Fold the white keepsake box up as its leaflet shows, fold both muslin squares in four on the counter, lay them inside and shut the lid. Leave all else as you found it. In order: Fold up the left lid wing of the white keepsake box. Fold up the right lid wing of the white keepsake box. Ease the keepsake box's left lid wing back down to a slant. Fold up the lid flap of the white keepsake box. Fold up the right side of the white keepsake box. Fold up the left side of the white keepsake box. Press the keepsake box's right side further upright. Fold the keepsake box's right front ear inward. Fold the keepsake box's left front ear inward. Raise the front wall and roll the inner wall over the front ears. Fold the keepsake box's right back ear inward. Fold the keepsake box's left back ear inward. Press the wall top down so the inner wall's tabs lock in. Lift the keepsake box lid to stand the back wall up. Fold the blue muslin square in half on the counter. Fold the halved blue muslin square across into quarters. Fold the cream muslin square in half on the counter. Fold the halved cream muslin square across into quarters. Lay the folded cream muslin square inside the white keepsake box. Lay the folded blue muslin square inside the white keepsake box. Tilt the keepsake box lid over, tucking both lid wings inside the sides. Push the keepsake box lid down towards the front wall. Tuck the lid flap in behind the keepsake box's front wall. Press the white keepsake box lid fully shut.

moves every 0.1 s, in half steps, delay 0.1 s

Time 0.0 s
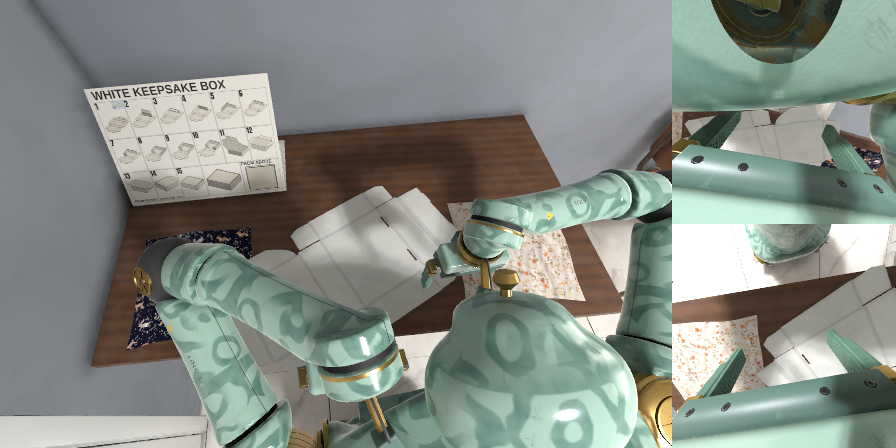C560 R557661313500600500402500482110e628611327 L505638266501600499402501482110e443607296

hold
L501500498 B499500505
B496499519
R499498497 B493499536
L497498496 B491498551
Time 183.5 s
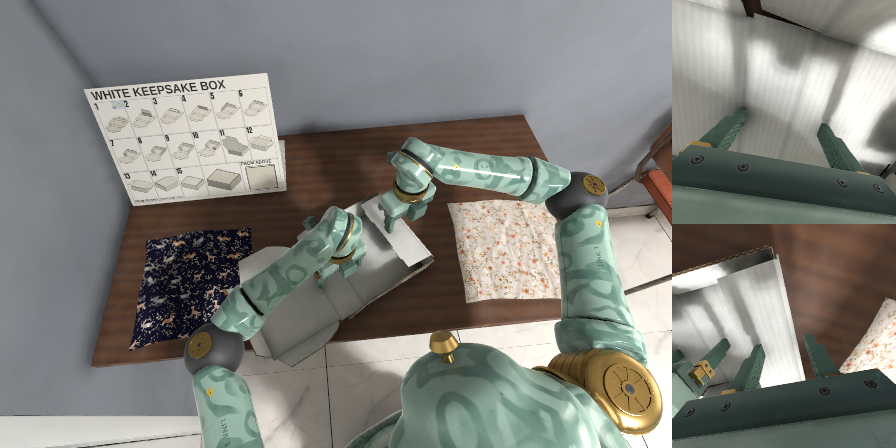C560 R535672352499600499585501553054e605627339 L499690328499600501584500554096e449643275

R502526501
R502526501
R500528500
R498530499499498497491
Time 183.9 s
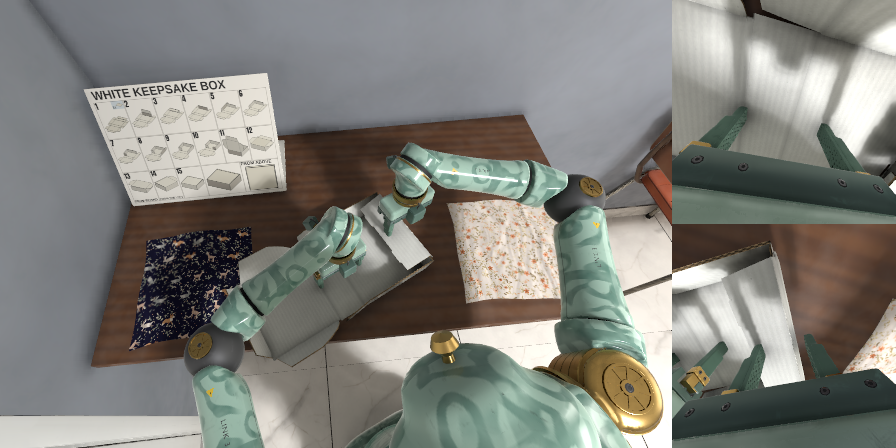C560 R535675352499600500585501553054e605629339 L499690328499600501584500554096e449643275

R498530499
R498530499 L498528499
hold
hold
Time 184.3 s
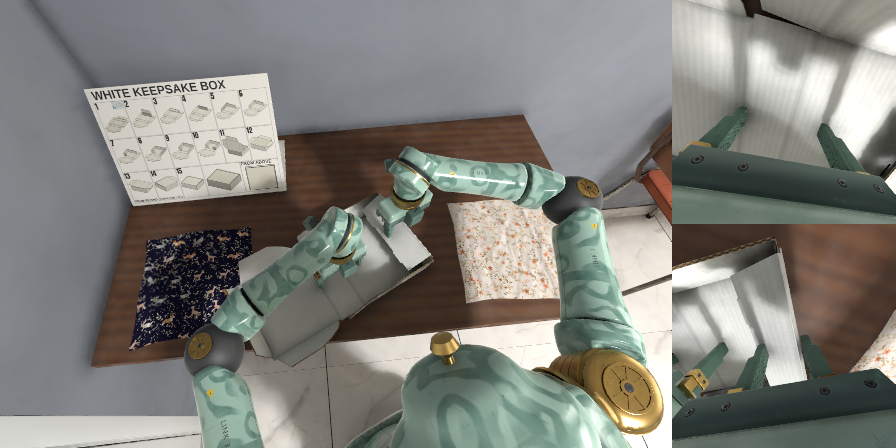C560 R534677351498600499585502553045e605630339 L499690328499600502584500554096e449643275

R504524502500500496500
R504524502
hold
hold
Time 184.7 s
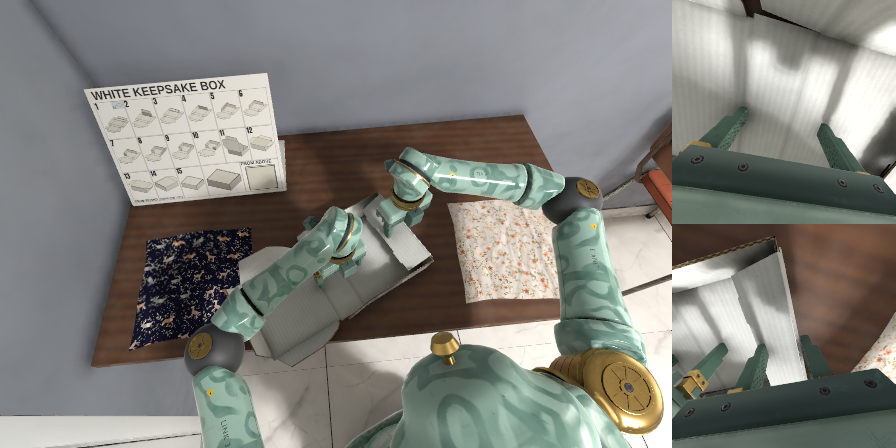C560 R534677351498600499585502553045e605630339 L499690328499600501584500554096e449643275

hold
hold
hold
L499502502
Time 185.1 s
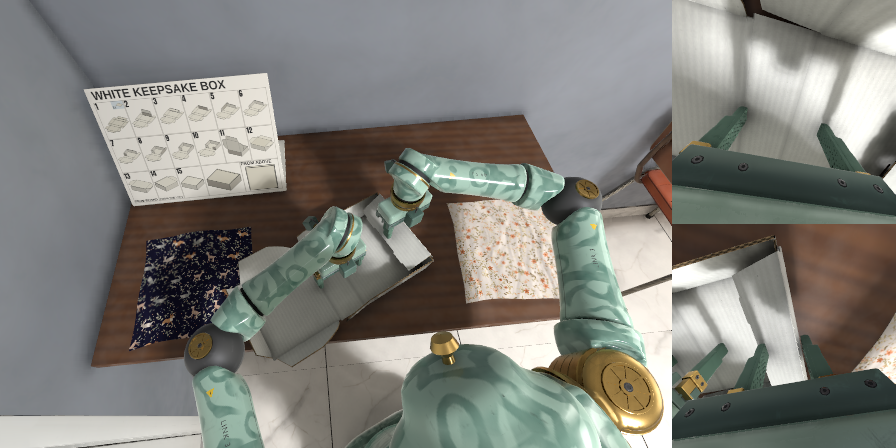C560 R534678351498600499585502553045e605631339 L499690328499600501584500554096e449643275

L498500499497500501474
L498486499
L499470497500502500460
L500456500500502500471
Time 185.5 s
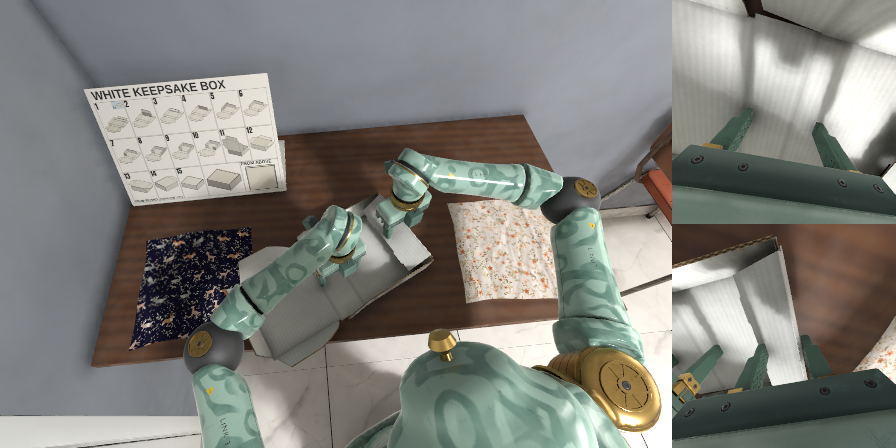C560 R534678351498600499585502553045e605631339 L498689328499600500584501554069e449642276

L500454500500500500500
L499470502
hold
hold
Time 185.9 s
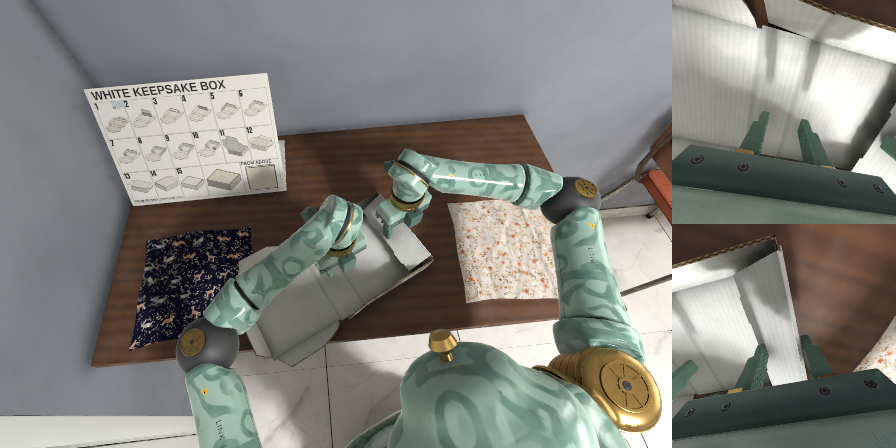C560 R534678351499600499585502553045e605631339 L498680327499600501584500554040e449636276

L502502501
hold
hold
hold
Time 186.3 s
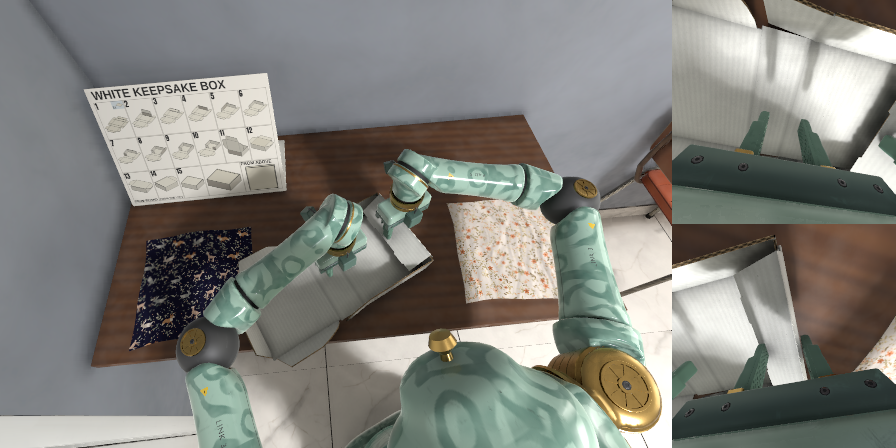C560 R534679351499600499585502553045e605631339 L498680328499600501584500554040e449636276

L501504503
hold
hold
hold
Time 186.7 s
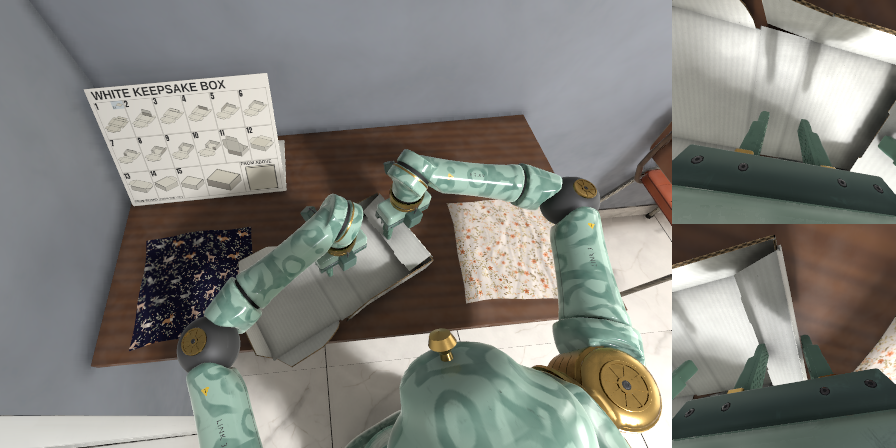C560 R534679351499600499585501553045e605631339 L498681328499600501584500554040e449636276

L496494504501500498495
L488488510502500496485
L480480517504500493500
R502508501 L476476522504500491490
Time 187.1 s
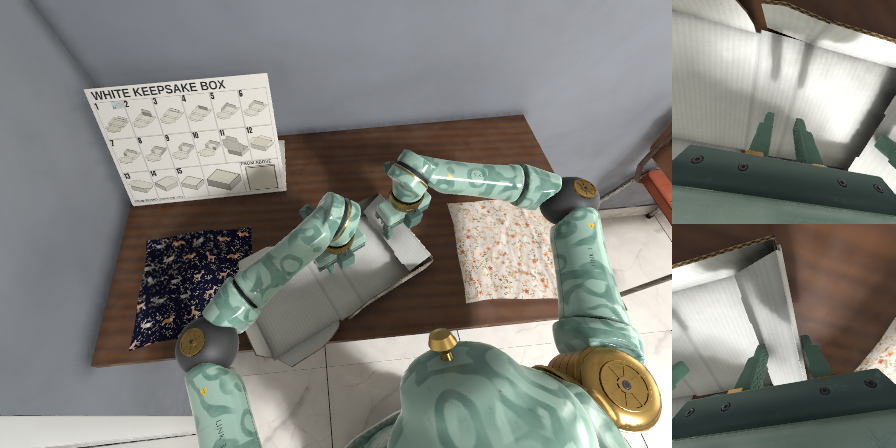C560 R534679351499600499585501553045e605631339 L497680329500600501584499554025e448636276

L472472524505502489500
L474472525505502489494
L474478525504500491500
L473484527504500493500
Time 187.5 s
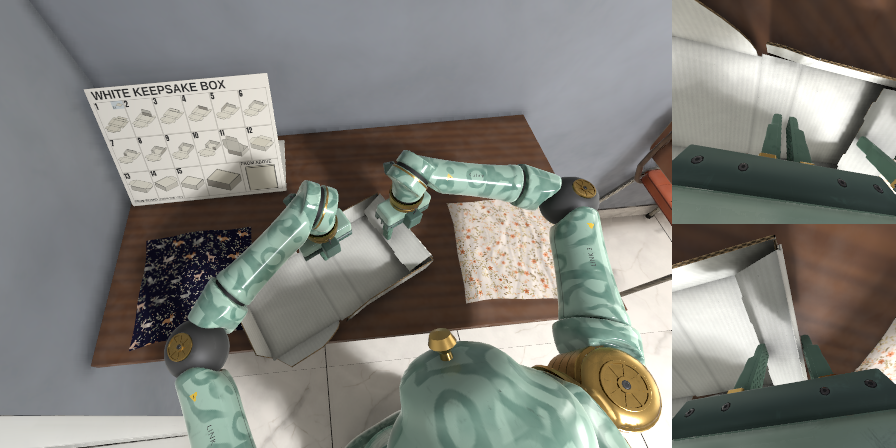C560 R534679351499600499585501553045e605631339 L492674334508600505585491553009e445634274

L472490531504500493500
L470494534504500496500
L472496535504500496500
L472496535504500497497
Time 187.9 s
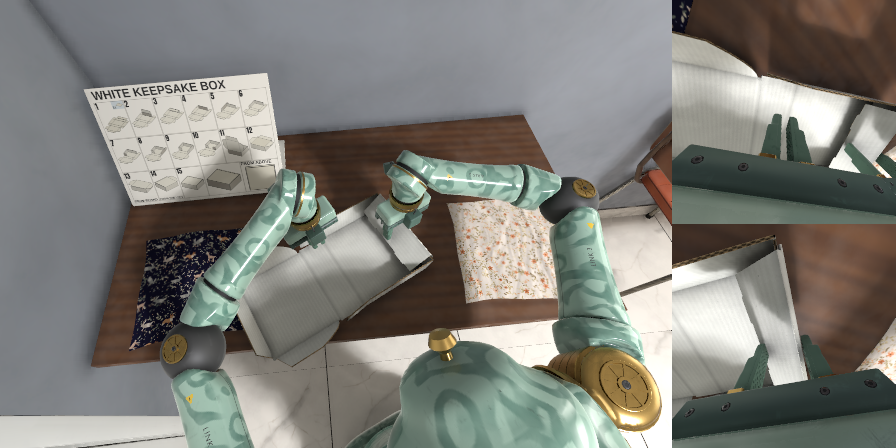C560 R534680351499600499585501553045e605631339 L486672340513599507584485552009e445633274

L470496534502500496500
L470498534503500495495
L472500533504500496500
L474504530504500497500
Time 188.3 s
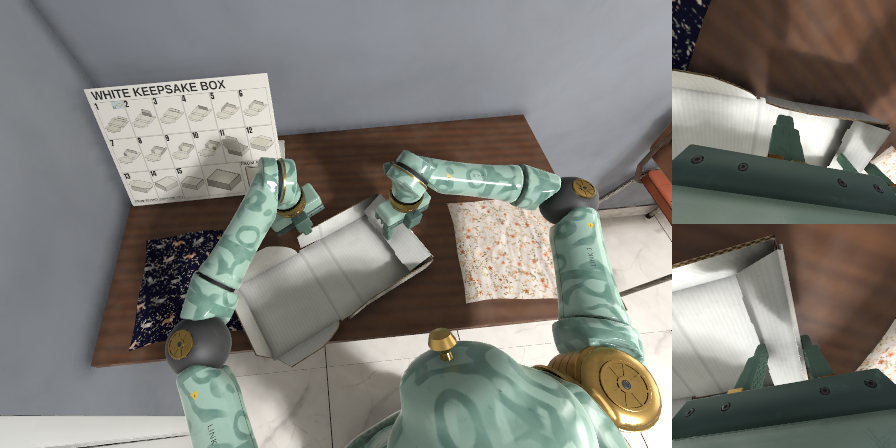C560 R534680351499600499585501553045e605631339 L479671348516598509583481552000e447631275

L480518522
L487532513
L492540507
L496544503
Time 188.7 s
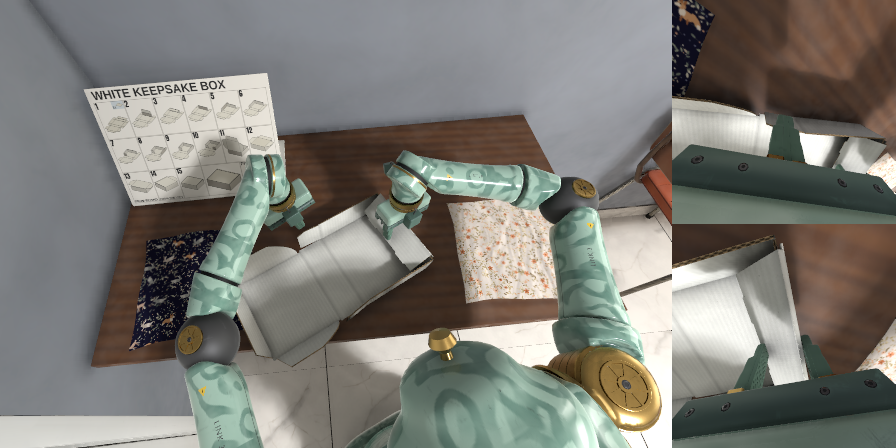C560 R534680351500600499585501553045e605631339 L475674352518598510583480552000e450632277

L497544501
L498544499
L501536498
L501526498e500526496
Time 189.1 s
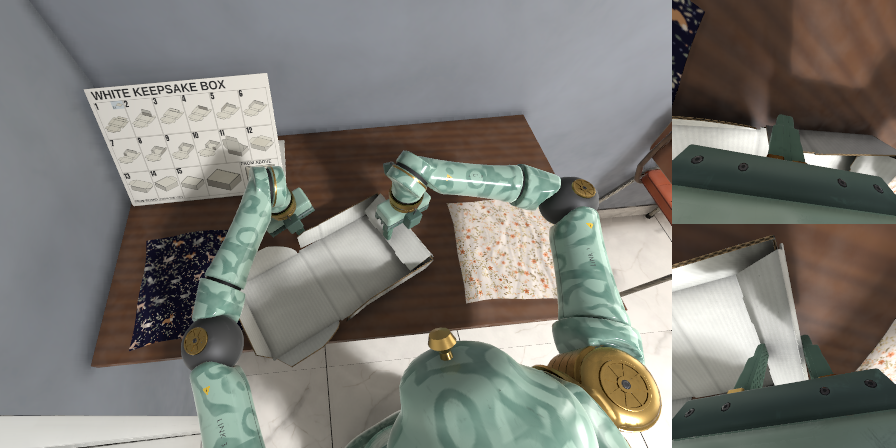C560 R534680351500600499585501553045e605631339 L474684353518598510583480552000e450637277

L500512500e502518496
L501504498501500498500e498508499
L501500498
hold
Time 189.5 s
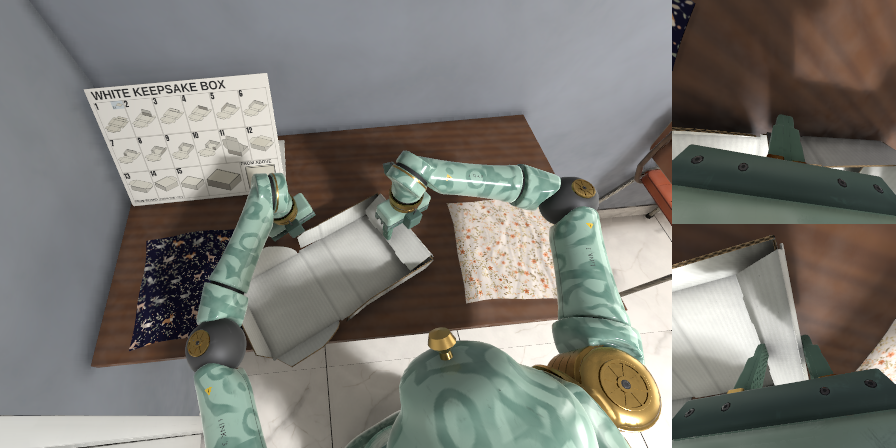C560 R534680351500600499585501553045e605631339 L475687353518598511583479552000e450641276

hold
hold
L501498498
L501496498
hold
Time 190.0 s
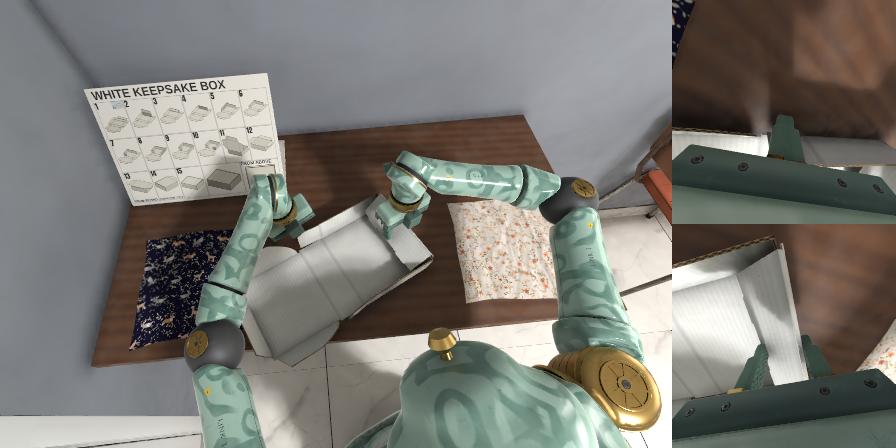C560 R534680351500600499585501553045e605631339 L474687352518598511583479552000e450641276

hold
hold
R502504501
R502508501500500500496
R502510501
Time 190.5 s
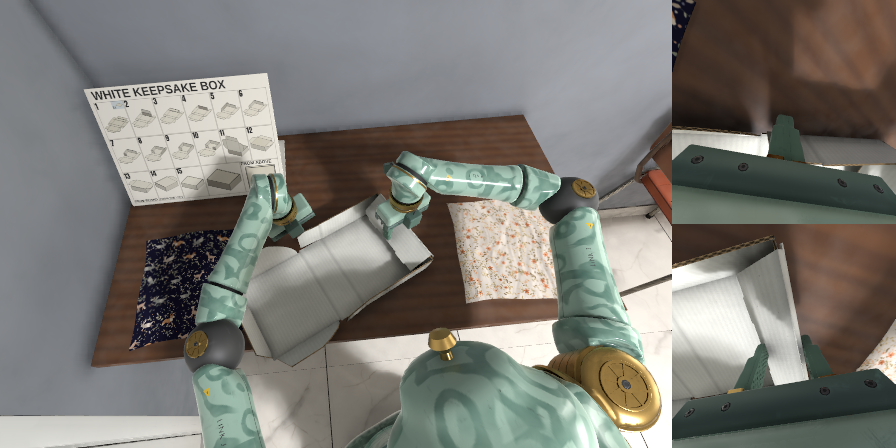C560 R534680351500600499585501553045e605631339 L474687352518598511583479552000e450641276

R504510500500500500494
R506510501
R506514501501500498494
R506514501
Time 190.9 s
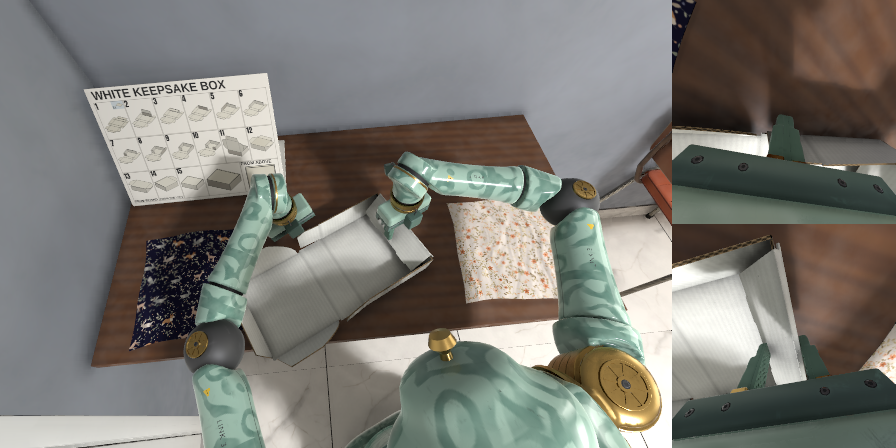C560 R534681352499600499585502553039e605632339 L474687352518598511583479552000e450641276

R506516501499500497492
R507518504
R507520504499500497490
hold
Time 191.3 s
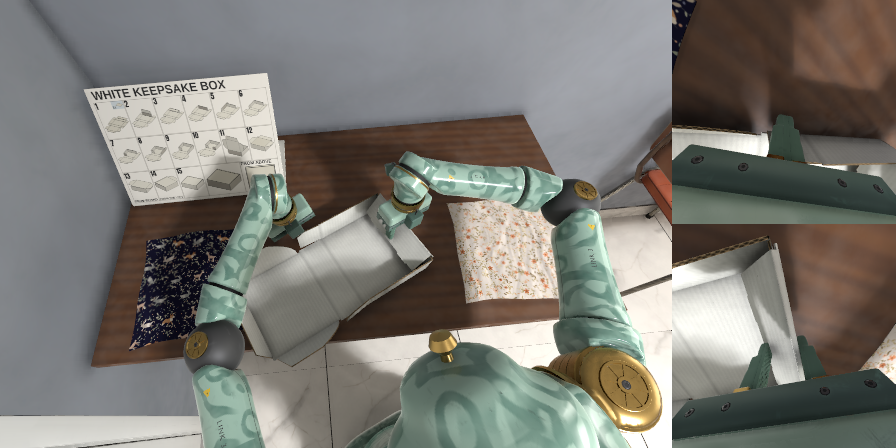C560 R535681352498600499585502553035e606632339 L474687352518598511583479552000e450641276

hold
hold
hold
hold
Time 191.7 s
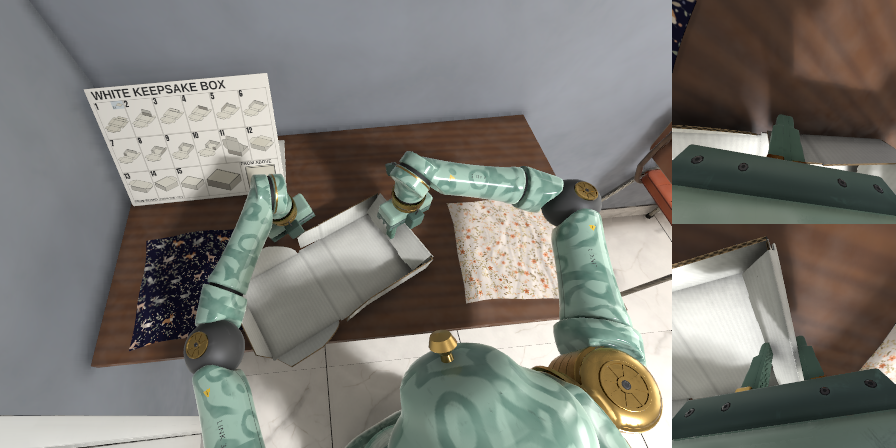C560 R535681352498600499585502553033e606632339 L475687352518598511583479552000e450641276

hold
hold
hold
hold
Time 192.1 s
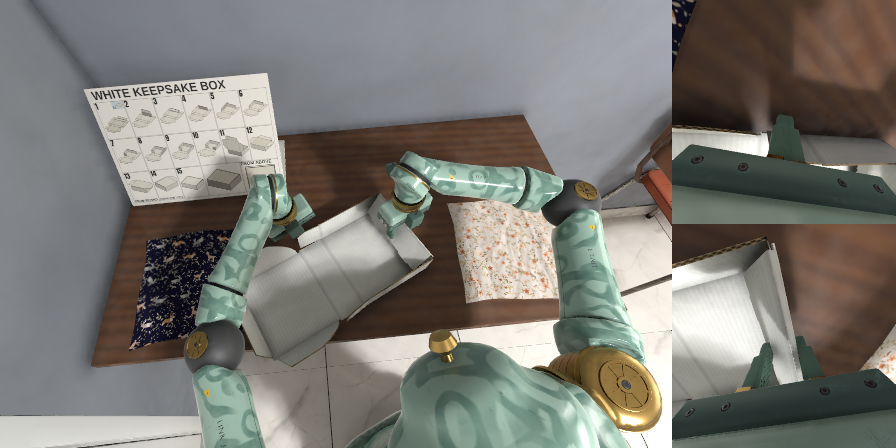C560 R535682352498600499585502553032e606632339 L475687352518598511583479552000e450641276

R504516500
hold
hold
hold
